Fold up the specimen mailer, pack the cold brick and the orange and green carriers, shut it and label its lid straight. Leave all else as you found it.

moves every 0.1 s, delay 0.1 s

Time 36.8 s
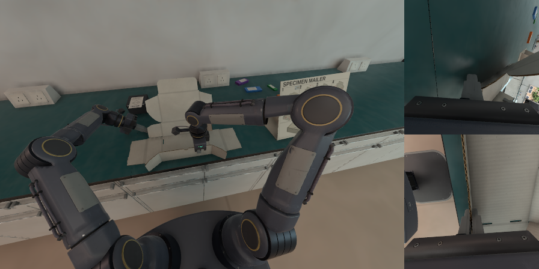C549 R497634340499600503482497598002e563547306 L427641380575564514563423512000e397580298

L511479477
L514477474
L519479478
L526482485
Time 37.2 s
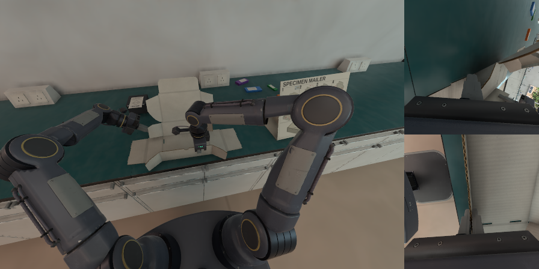C549 R497634340500600503483497598002e563547306 L433634373575564514563423511000e397570291

L529486492
L532491499
L532497506
L531504513
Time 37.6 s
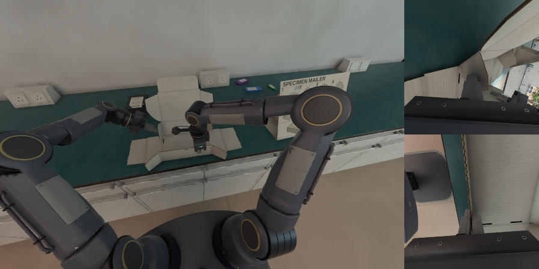C549 R497634340499600503483497598002e563547306 L445628369575564515563424512000e400563287

L526509516
L515507510
L505503503
hold
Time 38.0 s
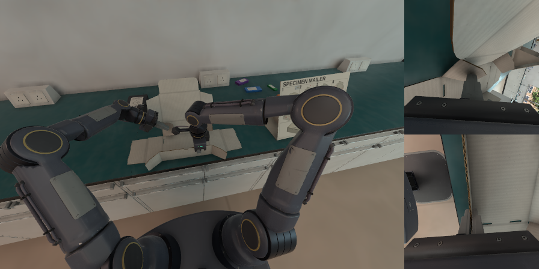C549 R497634340500600503483497598002e563547306 L455631375575564514563423512000e404565293

hold
hold
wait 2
L499498498
L493494492
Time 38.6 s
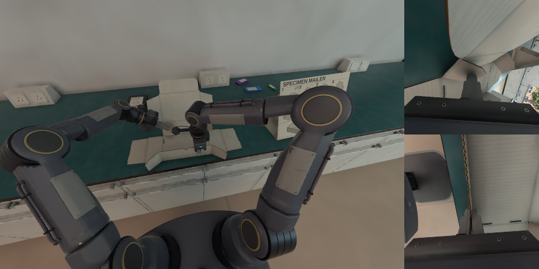C549 R497634340500600503483497598002e563547306 L456631375575564514563423512000e404566293

L485491485
L475492484
L468495483
L469501474
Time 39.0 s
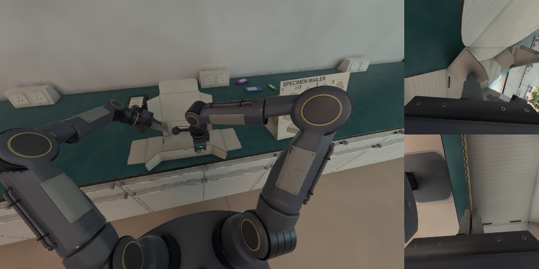C549 R497634340500600503483497598002e563547306 L449628370575564514563423511000e402563288

L475505463
L478506458
L479507457
L481506457
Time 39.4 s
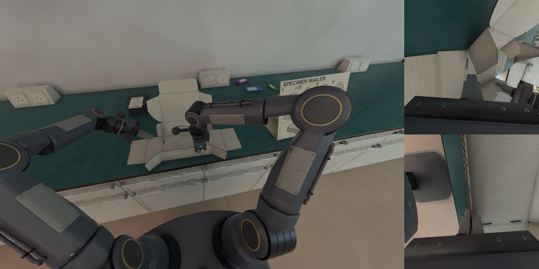C549 R497634340500600503483497598002e563547306 L437630356575564515563423512000e397558277

L484504454
L491502453
L497500452
L506499454
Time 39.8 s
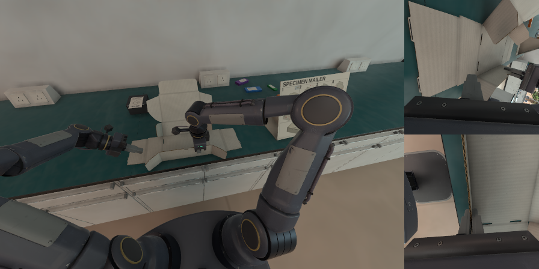C549 R497634340500600503483497598002e563547306 L430632336575564515563423511000e396552263

L515500456
L524500460
L532499468
L535500492
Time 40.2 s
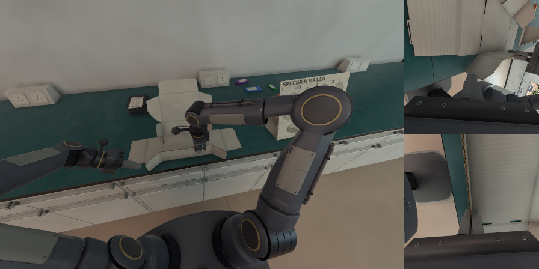C549 R497634340500600503483497598002e563547307 L436632317575564515563423512000e403544250

L534502512
L521501514
hold
hold
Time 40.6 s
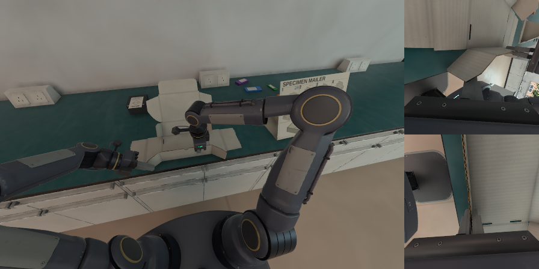C549 R496634340500600503482497598002e563547306 L449633318575564514563423512000e405543251

L500499499
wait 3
L500500500
hold
hold
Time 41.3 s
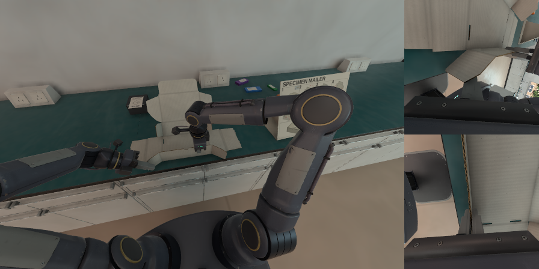C549 R497634340500600503482497598002e563547307 L449633318575564514563423512000e405544251

L500499499
hold
L495500504
L486500514
L481500523
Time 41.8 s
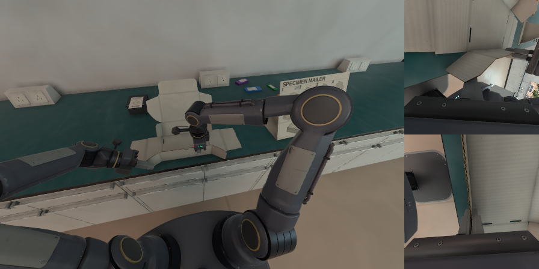C549 R496634340499600503482497598002e563547307 L447633320575564514563423511000e404544252

L483499526e485514517
L489499527e487514519
L496499529500500500500
L505500530
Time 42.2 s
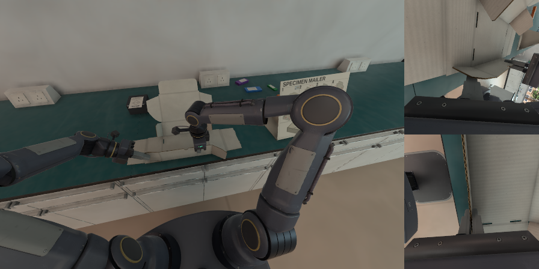C549 R497634340500600503483497598002e563547307 L441633332576564514563423512000e399549259

L513500528
L520499523
L526498518
L529499509
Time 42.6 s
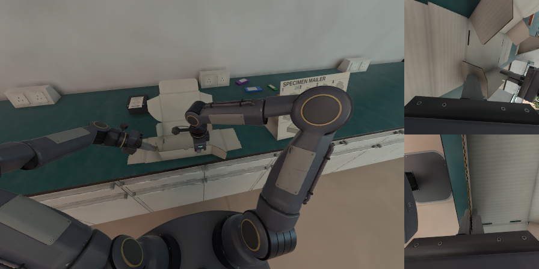C549 R497634340500600503483497599002e563547306 L447633343575564513563423512000e398553268

L532499501
L531499493
L527499485
L520499484
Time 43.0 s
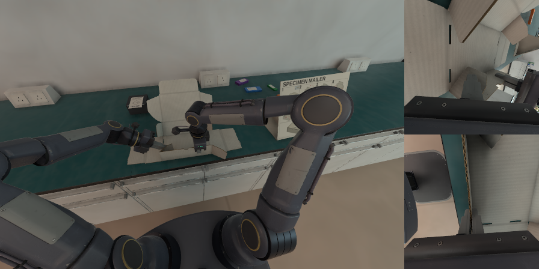C549 R497634340500600503483497598002e563547306 L460633343575564514563423512000e400553271

L510499491
hold
hold
hold
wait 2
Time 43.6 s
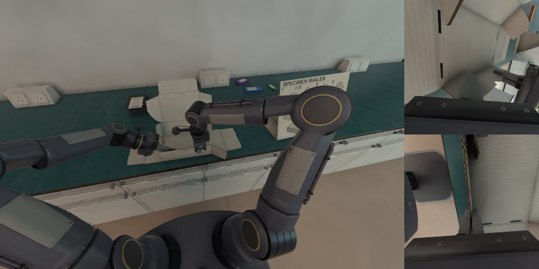C549 R497634340500600503482497598002e563547306 L463633340575564514563423512000e401551270

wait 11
L493499504
L480499513
L469500514
L462500505
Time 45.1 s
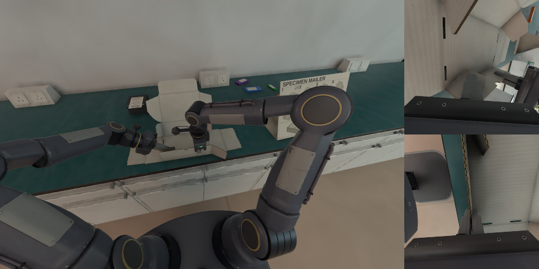C549 R496634340500600503482497598002e563547306 L459633343575564514563423512000e400552271

L458497497
L454491495
L462490496
L484495498
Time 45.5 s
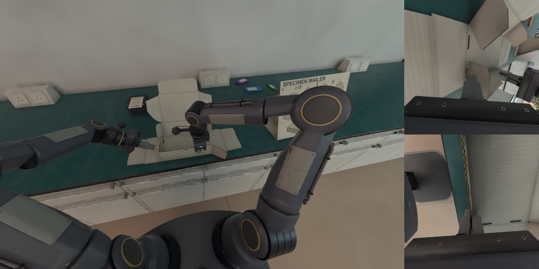C549 R497634340500600503482497598002e563547306 L440631344575564514563423512000e397553268

L497499499
hold
hold
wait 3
L502499499
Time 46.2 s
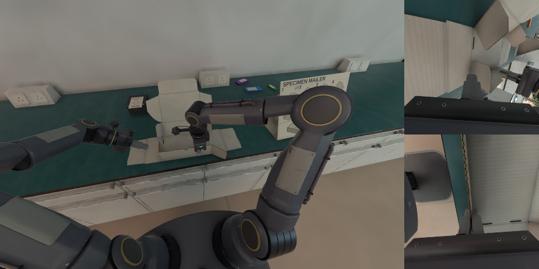C549 R497634340500600503482497598002e563547306 L436630343575564514563423512000e396554267

hold
hold
hold
L482500494504496501500
L463501489508491501500
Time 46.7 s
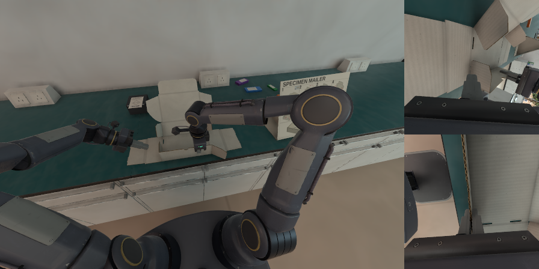C549 R497634340500600503482497598002e563547306 L437630343575564514563423512000e397553267

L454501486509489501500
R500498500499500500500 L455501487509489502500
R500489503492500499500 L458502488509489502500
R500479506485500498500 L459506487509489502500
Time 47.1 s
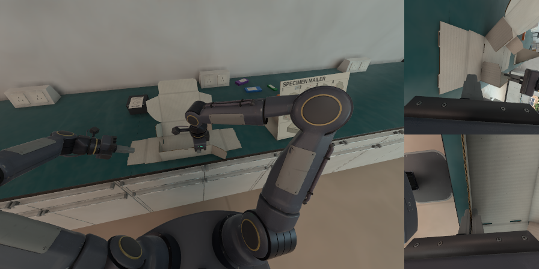C549 R497634340500600502482498598002e563547307 L419631338571563533563423511000e396551256

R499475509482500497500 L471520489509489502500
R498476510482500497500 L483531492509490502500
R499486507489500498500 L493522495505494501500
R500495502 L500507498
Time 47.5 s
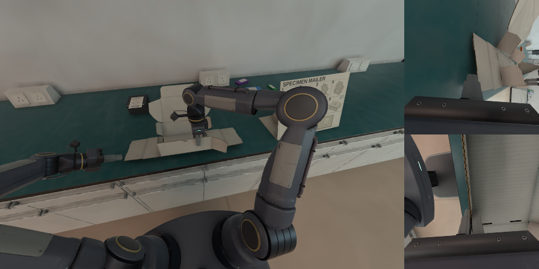C549 R496624344504597477483523596002e558553315 L405639334562559552563423511000e393552251

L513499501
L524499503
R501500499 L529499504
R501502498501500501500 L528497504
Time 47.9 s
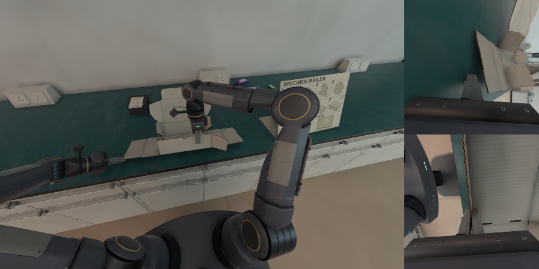C549 R496623345505597475483526595003e557554316 L410641334561558554563423511000e393552251

R502510494508500502500 L519487504
R499519489515500504500 L514476504
R498524487519500506500 L514468509
R499523490518499505500 L514465517
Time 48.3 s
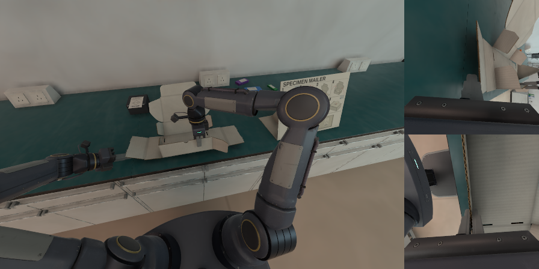C549 R497627343504599486483514598003e560550312 L417636336561558554563423512000e397548249

R500514494510498502500 L516465525
R501505496503498500500 L519465531
L525467532
L526474529
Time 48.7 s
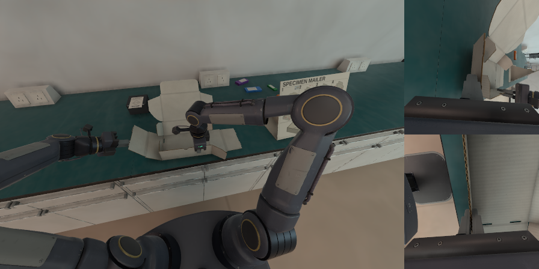C549 R496634340499600503484497599002e563547306 L424621347561558553563423511000e402545251

L502495521
L475519512
L465534504
L470539500
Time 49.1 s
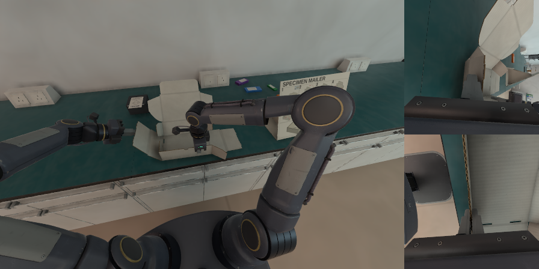C549 R496634340499600503483497599002e563547306 L424619356561559553563423511000e399548257

L480533498
L489523498
L496511499
L500503499
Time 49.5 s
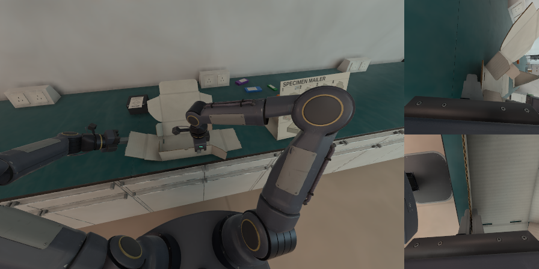C549 R497634340499600503483497598002e563547306 L415634356561558554563423511000e392555261

hold
hold
R501501500500500499525
hold
hold
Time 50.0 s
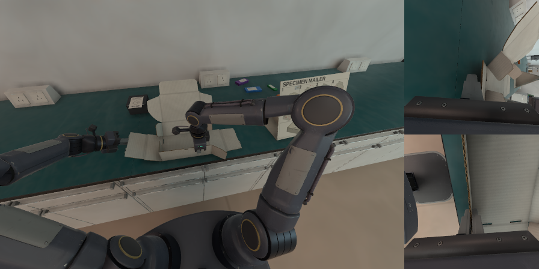C549 R496634340499600503483497598002e563547306 L414635356561558554563423511000e391556262

hold
R501499499
hold
R501497499
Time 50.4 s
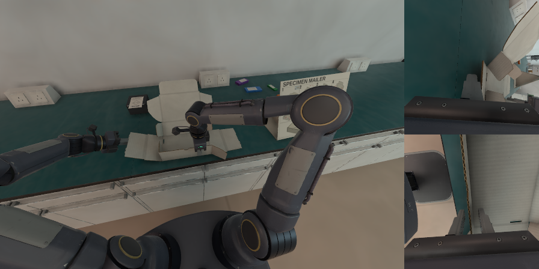C549 R497634340499600503483497598027e562547306 L415635356561558554563423511000e392556261

R500488499
R500477499
R501471500
R502473501500501500533
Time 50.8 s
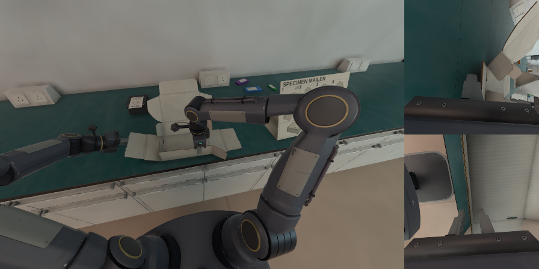C549 R496628340499600503483497598027e563546304 L415635356561558554563423511000e392556261

R503483507500508499500
R505493513499515498500
R506497517498518498500
R506497517498519499500
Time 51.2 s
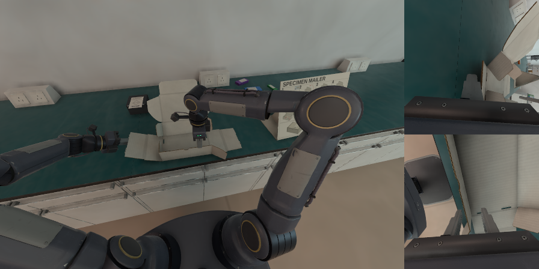C549 R498621344502600502497498600046e562545303 L415635356561558554563423511000e392556261

R506498517498519498500e495507512
R506498517498519498500
R506497517498519498500
R505497516499518498500
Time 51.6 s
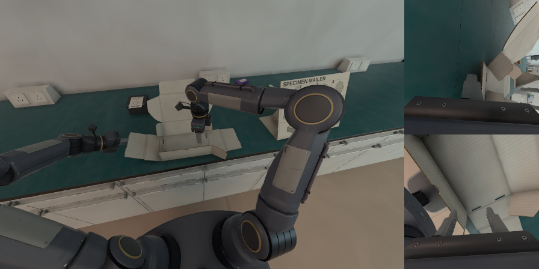C549 R500620352504600497526501596060e560547307 L415634356561558554563423511000e392556261

R506498517499518498500
R506497517498519498500
R505497516498518498500
R506497517498518498500
